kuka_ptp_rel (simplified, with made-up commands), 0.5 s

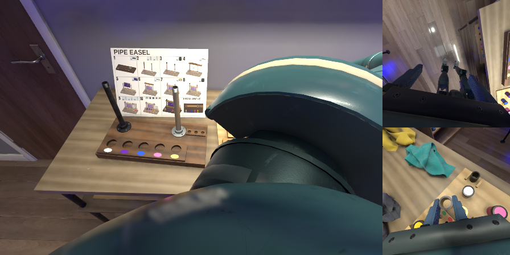R joints 77 124 -122 81 -100 79 -36, -107 -682 104, -61 4 -79, 7 100 0, 29. L joints 105 49 -85 118 -74 99 -109, 376 180 337, 0 0 -100, 0 -100 0, 110. Torso joints 496. Base. Head -56 48. Camera 73 -65 582, 37 -55 -74, -83 -56 0

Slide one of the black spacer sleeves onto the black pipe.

R: PTP_REL {A1 -7.10, A2 -1.76, A3 15.96, A4 25.50, A5 -13.75, A6 6.36, A7 -0.40}
R: GRIP(0.0)
L: PTP_REL {A1 0.01, A2 0.06, A3 0.02, A4 0.12, A5 0.00, A6 -0.02, A7 0.06}
